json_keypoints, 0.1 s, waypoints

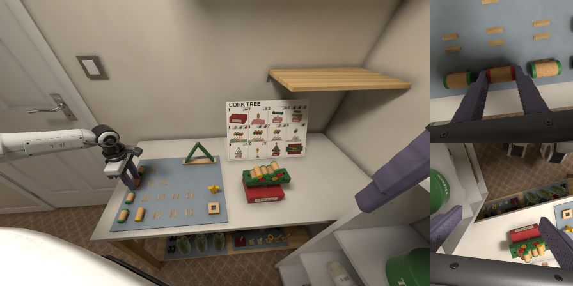R 310 -200 384, 0 0 -100, 0 100 0, 128. L 367 483 27, 0 0 -100, -91 -42 0, 43. Base. Head 20 41. Camera 149 29 569, 71 26 -66, 35 -94 0
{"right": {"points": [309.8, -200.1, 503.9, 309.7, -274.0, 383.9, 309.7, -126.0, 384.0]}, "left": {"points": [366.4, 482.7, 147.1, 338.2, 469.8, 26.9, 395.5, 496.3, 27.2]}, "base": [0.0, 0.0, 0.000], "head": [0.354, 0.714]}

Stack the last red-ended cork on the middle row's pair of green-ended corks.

{"right": {"points": [310.8, -200.0, 503.5, 310.8, -273.9, 383.5, 310.8, -125.9, 383.6]}, "left": {"points": [368.4, 480.3, 162.6, 344.7, 469.7, 42.7, 391.1, 490.8, 42.5]}, "base": [-0.2, 0.0, 0.000], "head": [0.351, 0.715]}
